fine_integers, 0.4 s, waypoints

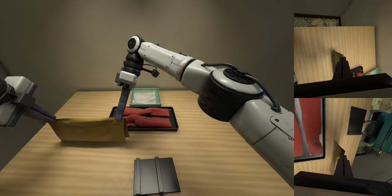R 470 106 153, -42 29 -86, -90 -2 43, 2. L 462 362 150, 44 1 -90, 90 2 44, 2. Base. Head 0 34. Camera 158 0 452, 82 0 -57, 0 -100 0
46996,10600,15270,20182,-21237,-7916,210,46198,36188,15047,19512,19933,4591,200,0,0,0,2,6013

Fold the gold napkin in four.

45718,10551,13970,20119,-21210,-7977,9,44993,36088,13698,19514,19948,4595,5,-4,-2,0,14,6032
